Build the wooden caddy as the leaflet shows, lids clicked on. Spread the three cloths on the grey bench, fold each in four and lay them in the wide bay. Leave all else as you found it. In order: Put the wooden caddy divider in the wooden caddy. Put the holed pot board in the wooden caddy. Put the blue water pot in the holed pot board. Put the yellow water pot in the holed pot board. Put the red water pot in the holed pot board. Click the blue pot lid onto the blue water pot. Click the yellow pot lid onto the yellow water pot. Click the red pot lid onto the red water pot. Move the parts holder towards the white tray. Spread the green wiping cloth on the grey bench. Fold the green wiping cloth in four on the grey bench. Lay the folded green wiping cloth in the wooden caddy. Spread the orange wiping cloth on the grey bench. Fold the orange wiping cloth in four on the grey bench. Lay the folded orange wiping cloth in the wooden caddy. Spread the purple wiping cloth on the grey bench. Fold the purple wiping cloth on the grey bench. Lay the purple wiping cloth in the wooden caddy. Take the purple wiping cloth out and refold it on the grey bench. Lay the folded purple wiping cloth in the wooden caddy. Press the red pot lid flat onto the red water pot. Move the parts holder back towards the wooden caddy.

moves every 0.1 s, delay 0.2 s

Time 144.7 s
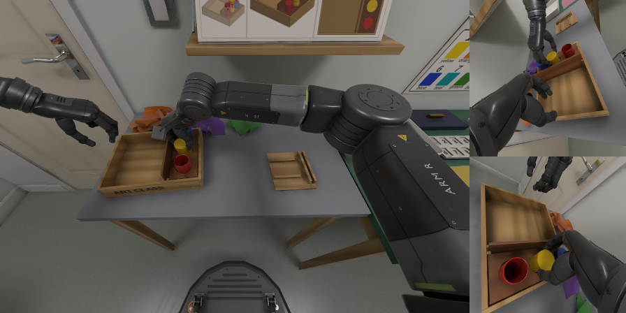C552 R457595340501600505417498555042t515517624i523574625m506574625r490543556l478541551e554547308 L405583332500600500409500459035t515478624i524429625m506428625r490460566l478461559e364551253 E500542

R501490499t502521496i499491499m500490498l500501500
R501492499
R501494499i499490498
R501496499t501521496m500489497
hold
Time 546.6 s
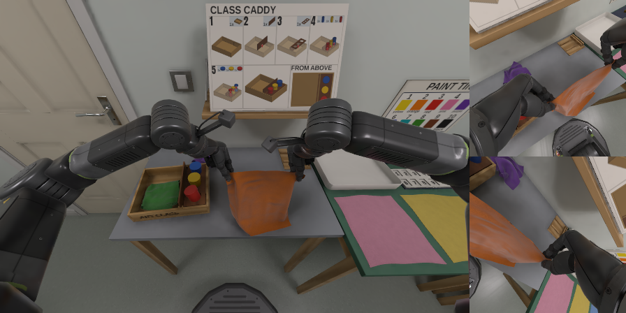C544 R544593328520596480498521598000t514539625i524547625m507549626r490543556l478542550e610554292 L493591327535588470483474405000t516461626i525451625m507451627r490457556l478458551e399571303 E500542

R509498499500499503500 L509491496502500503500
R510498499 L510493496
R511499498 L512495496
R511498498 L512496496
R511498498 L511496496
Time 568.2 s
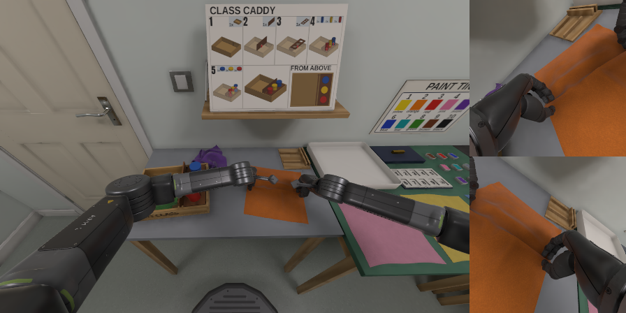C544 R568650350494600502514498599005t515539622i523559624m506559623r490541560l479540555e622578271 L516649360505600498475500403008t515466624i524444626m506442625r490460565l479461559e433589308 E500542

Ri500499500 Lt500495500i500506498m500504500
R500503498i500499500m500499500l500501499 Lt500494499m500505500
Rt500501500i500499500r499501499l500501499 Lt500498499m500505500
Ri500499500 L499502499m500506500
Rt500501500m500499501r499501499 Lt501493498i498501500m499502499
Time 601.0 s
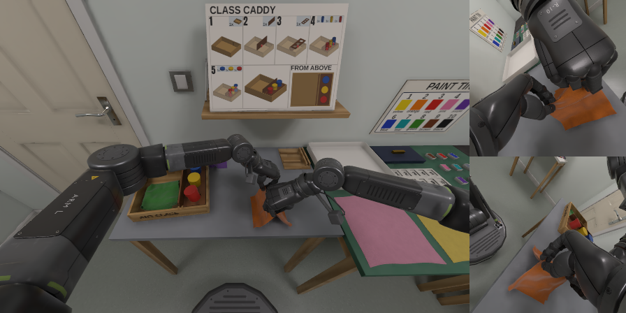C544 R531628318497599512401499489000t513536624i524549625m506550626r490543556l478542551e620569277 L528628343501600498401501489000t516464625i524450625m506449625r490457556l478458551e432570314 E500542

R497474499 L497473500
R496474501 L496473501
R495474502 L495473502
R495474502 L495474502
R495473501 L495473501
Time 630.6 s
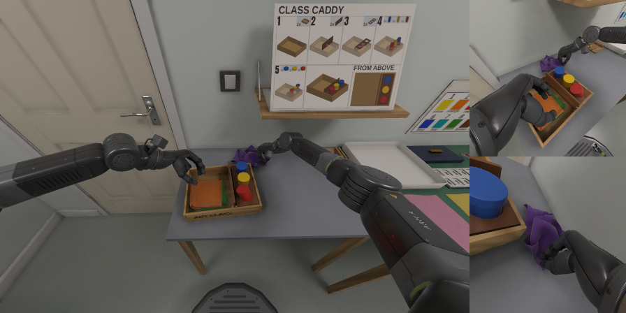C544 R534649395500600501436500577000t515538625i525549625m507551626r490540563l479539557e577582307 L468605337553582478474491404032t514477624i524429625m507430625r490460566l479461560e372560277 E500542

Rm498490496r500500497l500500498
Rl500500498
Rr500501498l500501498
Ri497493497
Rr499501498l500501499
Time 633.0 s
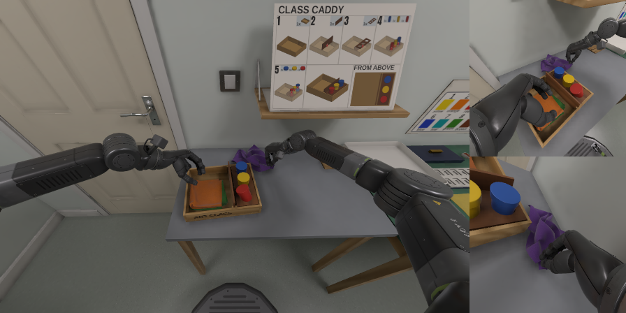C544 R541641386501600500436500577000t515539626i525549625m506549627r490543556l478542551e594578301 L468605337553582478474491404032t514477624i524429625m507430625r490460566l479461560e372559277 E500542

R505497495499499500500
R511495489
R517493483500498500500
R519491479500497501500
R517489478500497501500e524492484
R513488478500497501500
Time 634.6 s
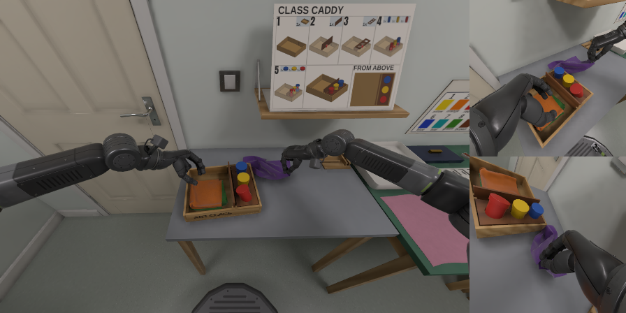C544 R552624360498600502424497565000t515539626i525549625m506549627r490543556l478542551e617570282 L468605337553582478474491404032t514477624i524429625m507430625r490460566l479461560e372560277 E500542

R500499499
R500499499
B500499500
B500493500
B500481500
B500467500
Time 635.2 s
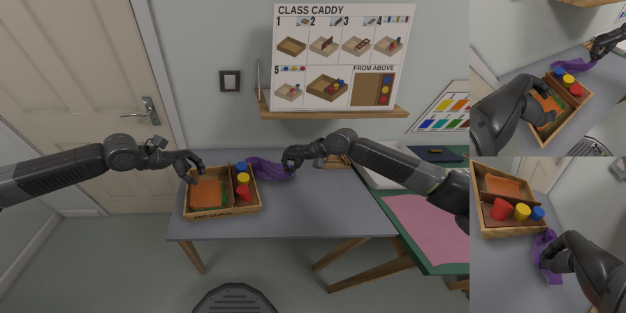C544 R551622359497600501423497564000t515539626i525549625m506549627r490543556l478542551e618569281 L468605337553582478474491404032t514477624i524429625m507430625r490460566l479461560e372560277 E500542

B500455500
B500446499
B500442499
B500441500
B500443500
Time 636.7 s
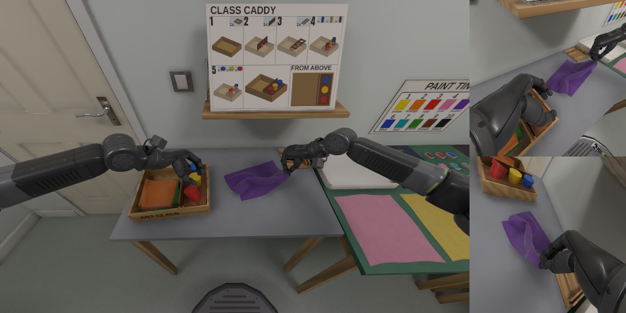C544 R551622359497600501423497564000t515539626i525549625m506549627r490543556l478542551e618569282 L467605337553582478474491404032t514477624i524429625m507430625r490460566l479461560e372560277 E500542

L500499499
hold
hold
hold
L506500500502503502500t501497500i500502500m500503500
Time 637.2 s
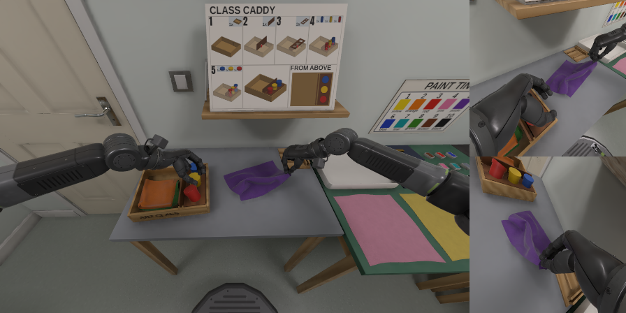C544 R551622359497600501423497564000t515539626i525549625m506549627r490543556l478542551e618569281 L468605337553582478474491404032t514477624i524429625m507430625r490460566l479461560e372560277 E500542

L512502501503506504500t501496500i500503500m500505500
L518505502505509506500i500503500
L522508503506511507500t500497500i500504500
L525510503507513508500t500501500i500499500
L525512504507513508500t500496499i499501500m500502499r500500499l500500499
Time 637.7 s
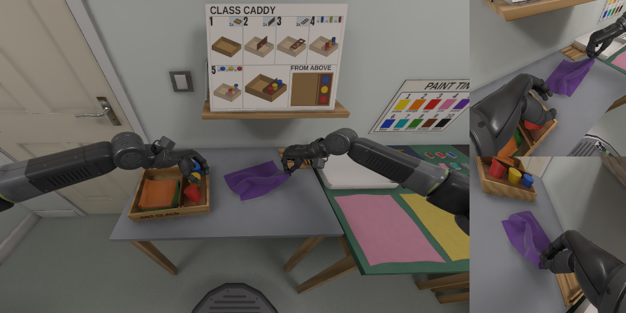C544 R551622359497600501423497564000t515539626i525549625m506549627r490543556l478542551e618569282 L471606338548585478468493406025t515473624i524432625m507434625r490460566l479461560e375560282 E500542

L525513504507512508500t500500501i500501500m500501500r500499500l500500499
L525515504507512508500t500499500i500501500
L525516504508513508500t500495499i500503500m500503500r500500498l500500499e524502522
L525517504508513507500t500499500i500499500m500499500r500501500l500500501e527503522
L525517505507512507500t500496500i500501500m500501500r500500499l501500500e526504520
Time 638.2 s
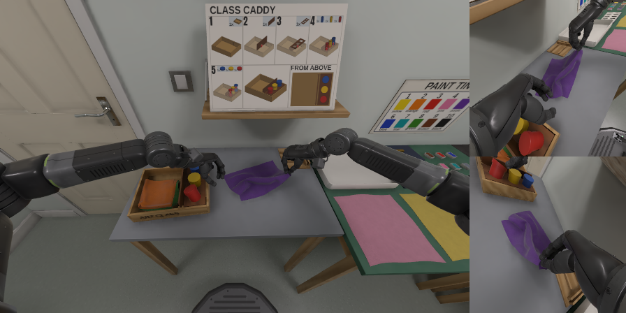C544 R551622359497600501423497564000t515539626i525549625m506549627r490543556l478542551e618569281 L484614340530593479448498415022t515472624i524434625m507436625r490459566l479461559e386562294 E500542

L525519505507512508500t500502501m500498501r500500501l500500501e529505520
L527521506508512507500e531506519
L528522507508512507500m500499500
L529526507509512507500
L528528507509512506500t500501500
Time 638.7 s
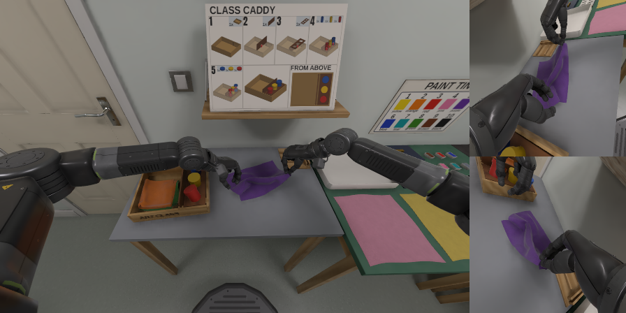C544 R551622359497600501423497564000t515539626i525549625m506549627r490543556l478542551e618569281 L497624344513598487430500429019t515470624i524435625m507436626r490460566l479461559e400564305 E500542

L521531504507511505500
L515531502506509504500
L508528499504505502500
L503520499
L499510499
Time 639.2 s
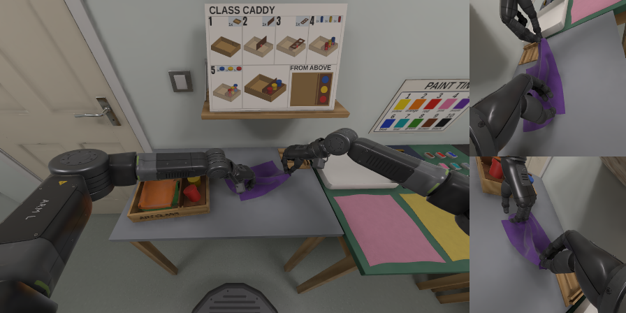C544 R551622359497600501423497564000t515539626i525548625m506549627r490543556l478542551e617569281 L509640347501600498417500445021t515471624i524435625m507435625r490460566l478461560e416571310 E500542

L499503499
hold
hold
hold
hold
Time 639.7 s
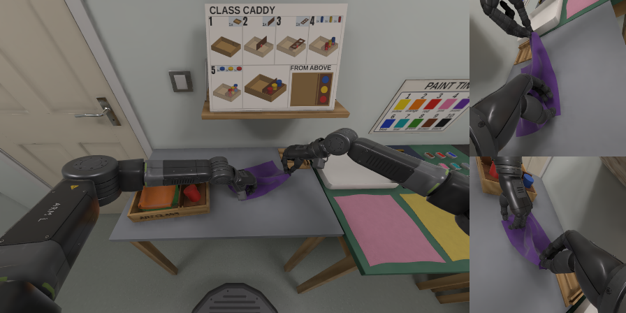C544 R551622359497600501423497564000t515539626i525548625m506549627r490543556l478542551e618569281 L510645347501600500416500446021t515471624i524435625m507435625r490460566l478461560e418575310 E500542

hold
L498498499
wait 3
L499501499
L499503500
L499504500500499500500
L500504500e503499501
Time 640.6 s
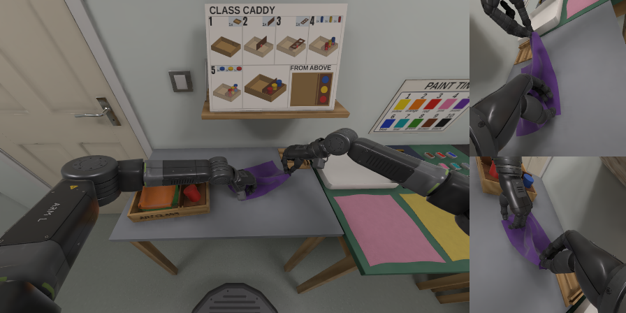C544 R551622359497600501423497564000t515539626i525548625m506549627r490543556l478542551e618569281 L510646347501600500416501446021t515471624i524435625m507435625r490460566l478461560e417575310 E500542

L500502499e502499501
hold
hold
hold
hold
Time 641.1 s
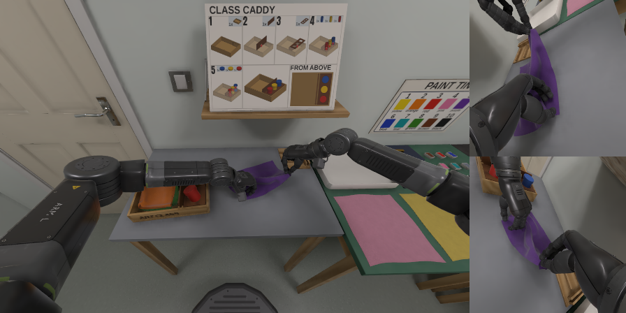C544 R551622358497600501423497564000t515539626i525548625m506549627r490543556l478542551e618569281 L510647347500600500416500445021t515471624i524435625m507435625r490460566l478461560e418575310 E500542

L499499499
L499501499
L499503499
L499504499
L499504499
L500504499
L500504499
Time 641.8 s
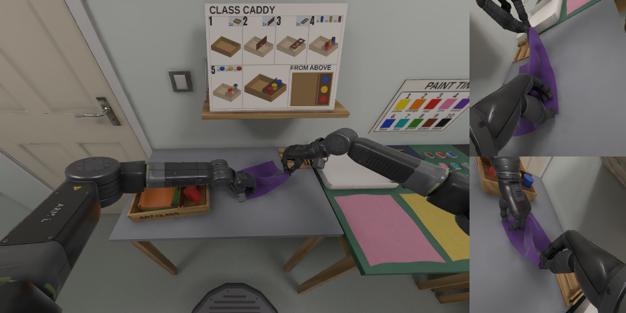C544 R551622359497600501423497564000t515539626i525548625m506549627r490543556l478542551e618569281 L510649347501600500416500445021t515471624i524435625m507435625r490460566l478461560e418576310 E500542

L499504499
Li500499501
L498503499
L498502499t500499500
hold
Lt500499500
hold
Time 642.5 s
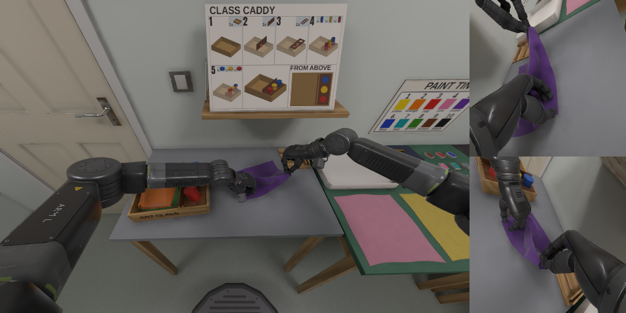C544 R551622359497600501423497564000t515539626i525548625m506549627r490543556l478542551e618569282 L510649348501600500416501445021t515472624i523436625m507435625r490460566l478461560e419576310 E500542

Li501498501
hold
L499502498500500501500i500497500
L499502498i500497500
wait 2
Lt500495500i500503500m500505500
Li500504500
Lt500495500m500505500
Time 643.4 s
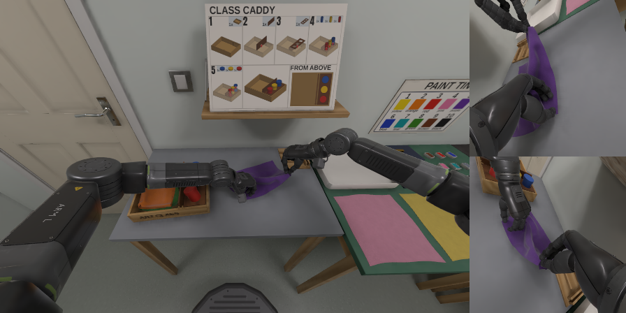C544 R551622359497600501423497564000t515539626i525548625m506549627r490543556l478542551e618569281 L510649348500600500416500445020t515471624i524436625m507435625r490460566l478461560e419576310 E500542

Lt500495500i500504500m500505500
Li500504500m500505500
Lt501495500i500504500m500505500
Lt501495500i500504500m500505500
Lt500494500i500504500m500505500
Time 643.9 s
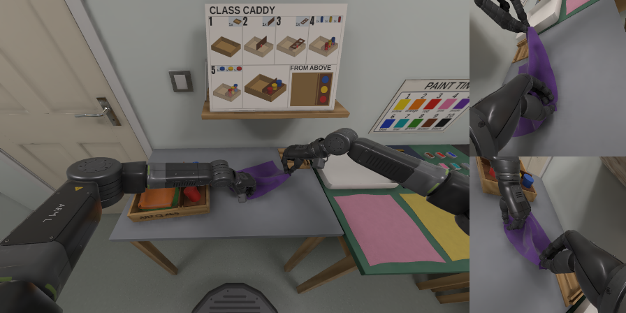C544 R551622359497600501423497564000t515539626i525548625m506549627r490543556l478542551e618569281 L510649348500600500416500445006t514464625i524442625m507444625r490460566l478461560e419576310 E500542

Lt500494500i500504500m500506500
Lt500493499i500504500m500506499
Li500504500m499502499
Lt500497499i500505500m499501499
L498502499t501496498m499503499
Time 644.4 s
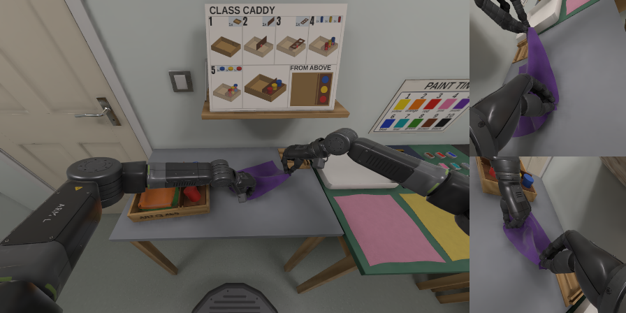C544 R551622359497600501423497564000t515539626i525549625m506549627r490543556l478542551e617569281 L510649348500600500416500445000t515461626i524448625m507449626r490460566l478461560e419576310 E500542

Lt501491497i499502499m500506498r500500499l500500499
Lt502486495i498503498m499508496r500500497l501500497
Lt502481494i498504498m499509496
Li499504498m499508496r500500497l501499497
Lr500500497
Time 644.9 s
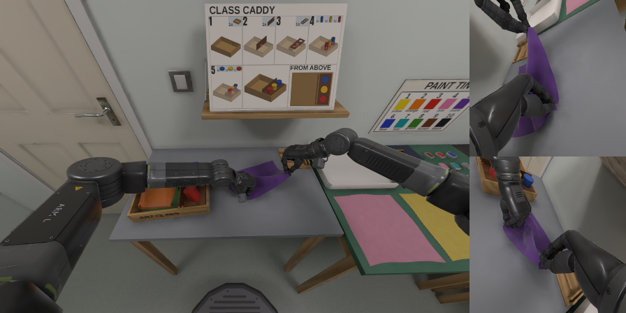C544 R551622359497600501423497564000t515539626i525549625m506549627r490543556l478542551e617569281 L510649348500600500416500445000t514461625i523452625m506450626r490460564l479461558e419576310 E500542

Lm499508496r500500497l500500498
Lr500500497l500500498
L498502499r500500497l500500498
Ll500499498
Lr500499498l500499498
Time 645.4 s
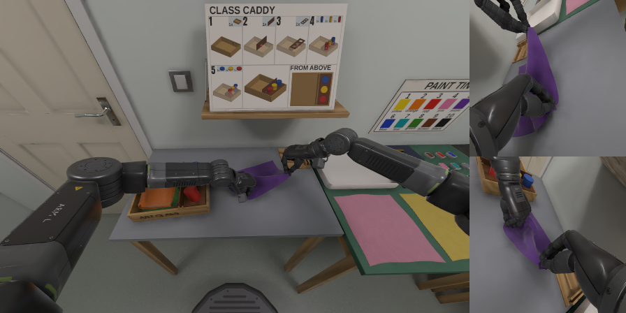C544 R551622359497600501423497564000t515539626i525549625m506549627r490543556l478542551e618569281 L510649348500600500416500445000t514460625i523453625m506450626r491460560l479460554e419576310 E500542

hold
Ll500499499
Lr499499499l500499499
hold
Lr499499499
Lr500498499
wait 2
R500498500 L497497498
L496493497
R501497500 L496487498
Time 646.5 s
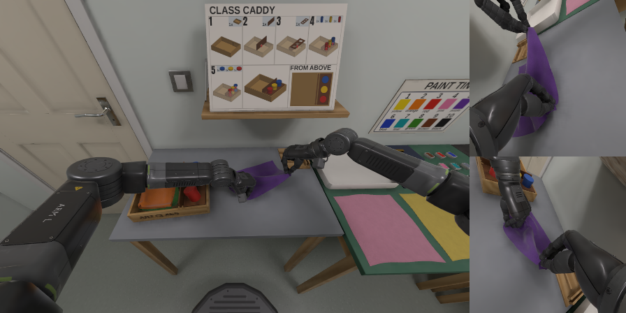C544 R551622359497600501423497564000t515539626i525549625m506549627r490543556l478542551e618569281 L510649348500600500416500445000t514460625i523453625m506450626r490457556l478458551e419576310 E500542

R501497500 L496483498
R502496500501499500500 L495481498501499499500
R501496500501498500500 L495480497501498499500
R501495501502496501500 L495479497501497499500
R500494501503495501500 L495478498501496498500
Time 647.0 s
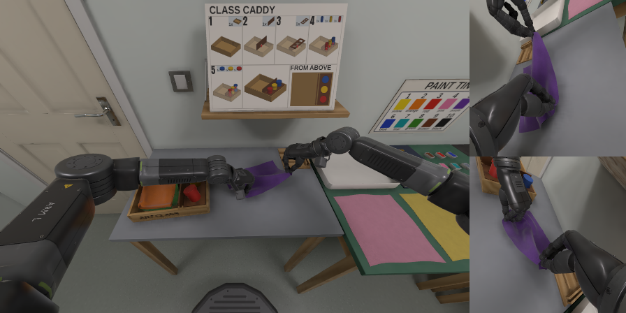C544 R552621359497600502423496563000t515539626i525548625m506549627r490543556l478542551e618569281 L508642347501600501417501445000t513460625i523453625m506450626r490457556l478458551e415573310 E500542

R501494501503495501500 L495477499501496498500
R501494500503495501500 L494478498501496498500
R501495500503494501500 L495477498502496498500e492489499
R500495501503494501500 L495478498502496498500
R500494501503495501500 L495478499501496498500
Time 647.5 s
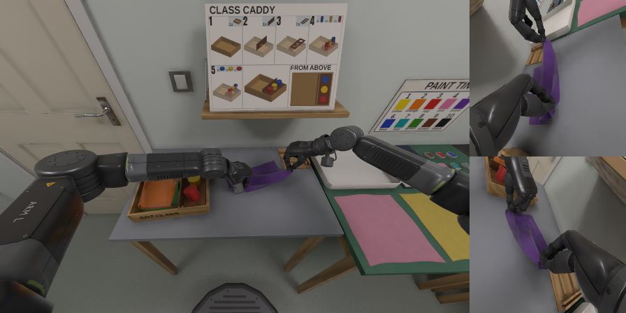C544 R553619360495600506418492557000t515539626i525548625m506549627r490543556l478542551e618569280 L506632346503600503420504440000t513460625i523453625m506450626r490457556l478458551e410569309 E500542

R500494500503495501500 L495480499501496498500
R501495500503496501500 L495481498501497499500
R500496500502496501500 L495483498501497499500t503482494
R500496501502497501500 L496485498501497499500
R500496500502497501500 L497487499501497499500m499509496
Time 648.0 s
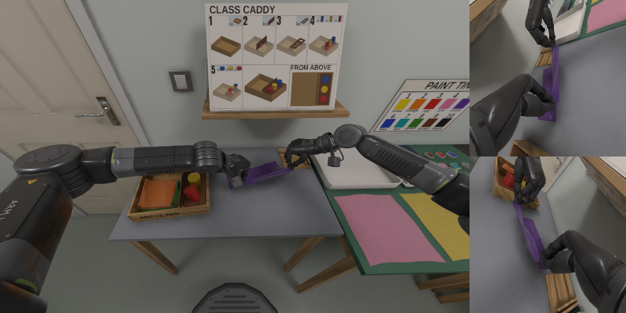C544 R554617361492599511413488548000t515539626i525548625m506549627r490543556l478542551e619570280 L504621346506600506425509434000t513460625i523453625m506450626r490457556l478458551e406565308 E500542

L498492499
hold
hold
hold
hold
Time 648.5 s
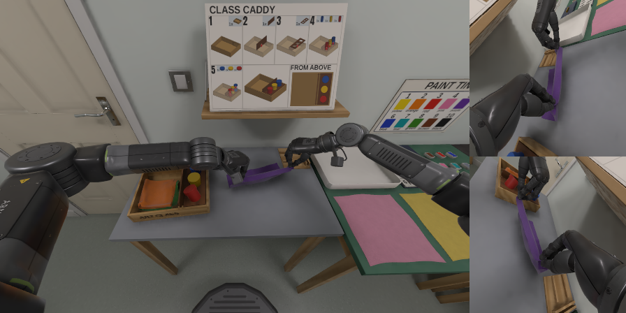C544 R554616361490599513412486545000t515539626i525548625m506549627r490543556l478542551e619570280 L503617346507599507428510432000t513460625i523453625m505451626r490457556l478458551e405563307 E500542

L499499499
hold
hold
hold
hold
R498499499
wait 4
R500501496500499499500 L500502496
R501505494499499499500 L501505493
R502508491499499499500 L502508491
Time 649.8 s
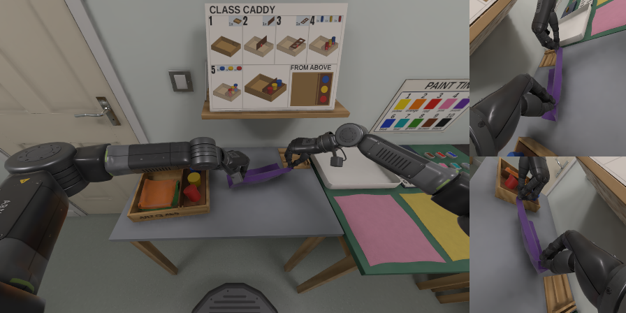C544 R554616361491599513412486545000t515539626i525548625m506549627r490543556l478542551e619570280 L503617346507600507427510432000t513460625i523453625m505451626r490457556l478458551e405563307 E500542

R503509490499498499500 L503508490500499500500
R503510489499498499500 L503510488499499501500
R503511489498498499500 L503511487499499501500
R503512488498498498500 L503512487499499501500
R503512487498498498500 L504512486e505506501
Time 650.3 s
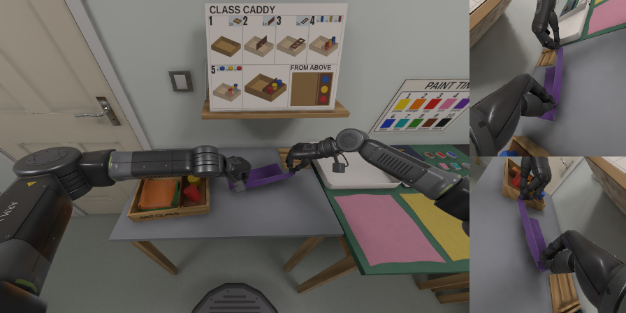C544 R555620358492599511411488543000t515539626i525548625m506549627r490543556l478542551e620571277 L504620342507600507428510431000t513460625i523453625m505451626r490457556l478458551e406567307 E500542

R504513487498498498500 L504513485499499501500
R504513487498498499500 L504512486499499501500
R504514486498497498500 L504513485
R504513486498497498500 L503513485499500501500
R504513487498498498500 L503513486499500501500
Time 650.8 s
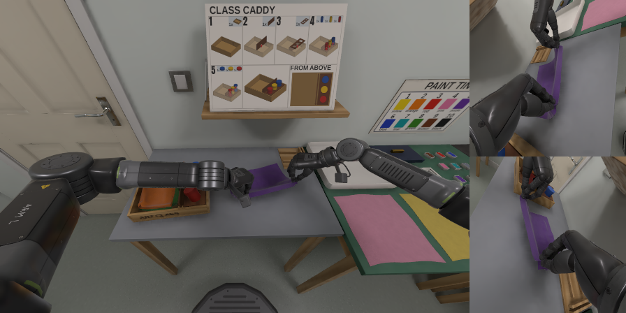C544 R557627352494600507409492541000t515539626i525548625m506550627r490543556l478542551e621573274 L507627336505600505429507430000t513460625i523453625m505451626r490457556l478458551e408571308 E500542

R504513487498499498500 L503513487498500501500
R503512487498499498500 L503512487498500502500
R503511487498499498500e503498496 L502512487
R503510488498499498500 L502511487499500501500
R503508490498499498500 L502509489
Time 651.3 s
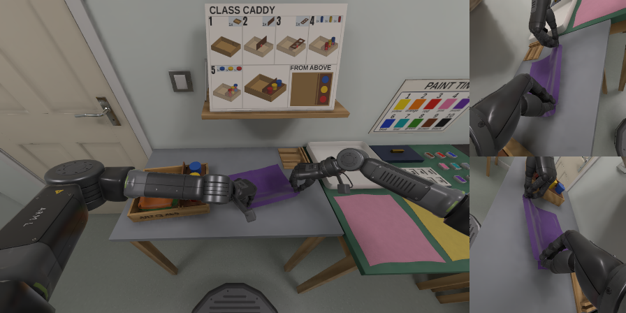C544 R560635345497600503407496537000t515539626i525549625m506550627r490543556l478542551e623574271 L509635328502600502429503430000t514460625i523452625m505451626r490457556l478458551e411576308 E500542

R502508491 L502508491499500501500
R502506493499499499500 L501507492
R501503495
hold
L499499499
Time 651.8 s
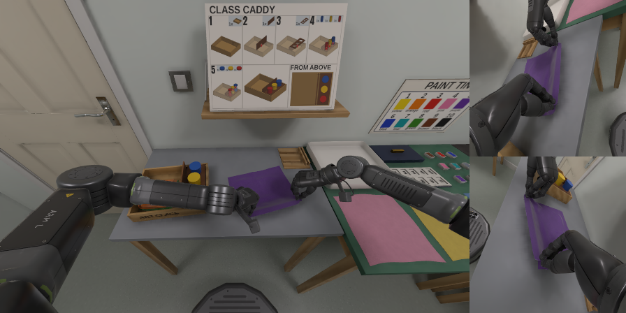C544 R561640340500600500407500536000t515539626i525549625m506550627r490543556l478542551e624574270 L510640323501600500429501430000t514459625i523452625m505451626r490457556l478458551e413580307 E500542

hold
hold
R500501499 L500502498i498505498
R500504497 L500504496
R501507496 L500507495
R501509495 L500508494e503503500
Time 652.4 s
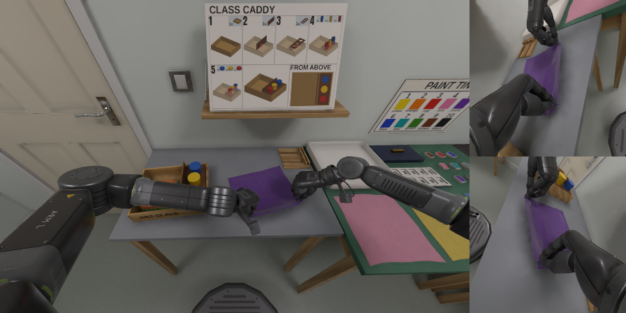C544 R562641339500600500407500536000t515539626i525549625m506550627r490543556l478542551e624574270 L510641323501600500429501430000t514456625i524451625m505453625r490457556l478458551e414580307 E500542

R501510495 L500509494500499501500e504503500
R501509495 L501509495
R501506496501500500500 L500507496t501501500i501497501m501497500r500501501l501501501
R501505496 L499505496r500502505l501502504
Lt501501500r500502507l501502506
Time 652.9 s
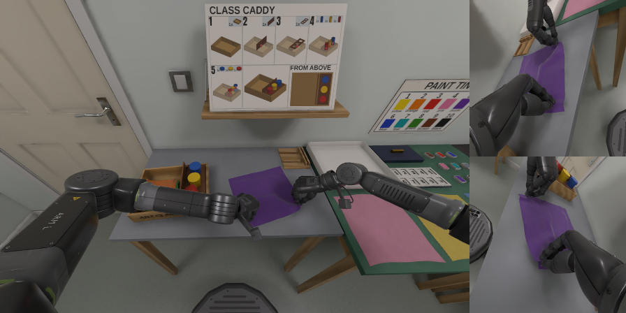C544 R562646337500600500407500536000t515539626i525549625m506550627r490543556l478542551e624575268 L511646320500600500430500429000t514455624i523453625m505453626r490457556l478458551e415583307 E500542

L499500499t501497499i499500500m501501499
Lt501498500i500499500r500500503l500500503
Lt500499499m500500499r500500502
Li501499500m499500500l500500501
Lm499500500
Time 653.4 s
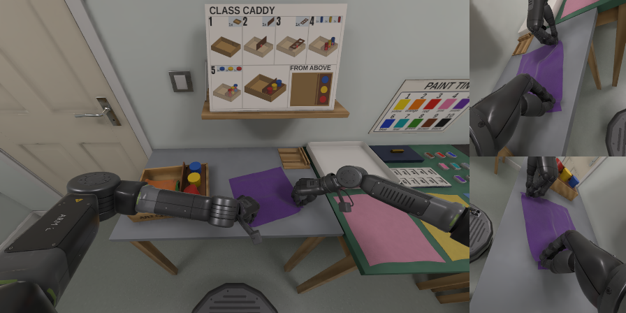C544 R563647337500600500407500536000t515539626i525549625m506550627r490543556l478542551e624576268 L511647320500600500430500429000t514456624i523451625m506450625r490459563l479461557e415584306 E500542

hold
Rt501516494i497495498m499492495 Lt500499499i501496501m500499500
Rt501506497i499502500m500501498r500498502l501499502 L499499498t500506501i501495501m500493501
R500499499t500493499i500513501m501513499r500498506l501498505 Lt500515500i502483501m500485501r500500501l500500501
R501499498t500487499i501517500m500517499 L498499497t500518500i502480501m500483501r500500502
R502498498t500485500i500516500m500515500r500499504l500499503 L497499497500501500500t500513500i501484500m500489500l500500501
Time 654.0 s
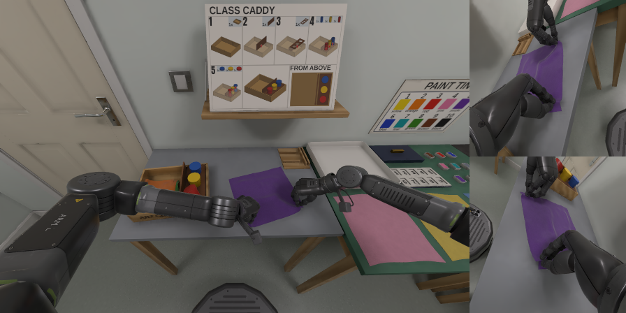C544 R563647337500600500407500536000t515540625i524551626m506552626r490541557l479541552e624576268 L511647319500600500430500429000t513460624i524450625m505445626r490459564l479461558e415584306 E500542

R502498498t500491500i499508500m500507500r500500502l500500502 L497498497i499492499
R501498498t500497500r500500502l500500502 L497498497t501501500m501499499
R501499498499500500500r500500502
Rr500500502l500500502 L498499498i500501500
Rr500500502 Lt501499500i499501500m500501500
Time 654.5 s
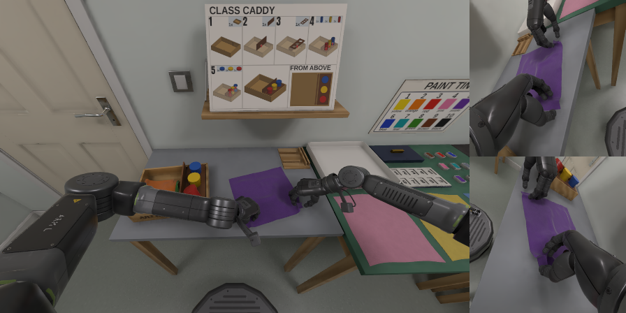C544 R564647336500600500407500536027t515525624i524568626m506568625r490541564l478539558e624575267 L510647318500600500429500430029t514475624i524431625m506431625r490459566l478461559e414584306 E500542

hold
hold
R500495499 L499496500
R500492500 L499493500
R500490500 L498490500
R500489500 L498489499
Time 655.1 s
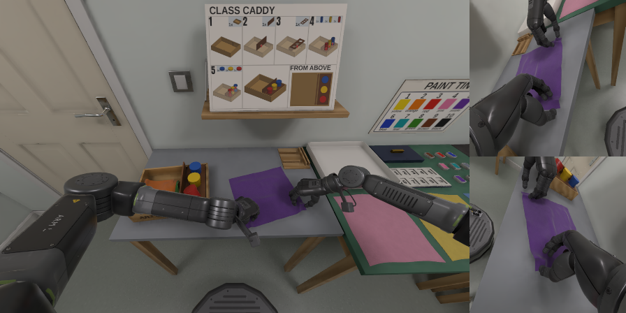C544 R564647336500600499407500536027t515525624i524568626m506568625r490540566l478540559e625575267 L510647318500600500429500430027t515474624i523432625m506432625r490459566l478461559e414584306 E500542

R501487500 L498488500
R501487500 L498488500
R501489502500502500500 L496489502500497500500
R500490505500505500500 L495490505500494499500
R500492509500509500500 L493492508500490499500
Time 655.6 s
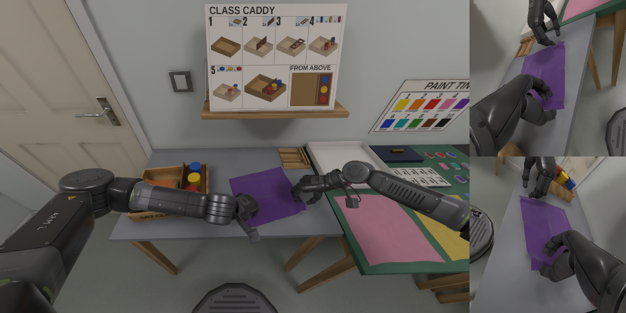C544 R565641336500600500407500536027t515525624i524568626m506568625r490540566l478540559e625573266 L509642319500600500429500430027t515474624i523432625m506432625r490459566l478461559e413581307 E500542

R500493512500511500500 L491494510500487499500
R500494513500512500500 L491495510499485499500e500500500
R500494513500513501500 L491495511500485499500
R501494513500513501500 L491494512500485499500
R501494514500513500500 L490495512500484499500
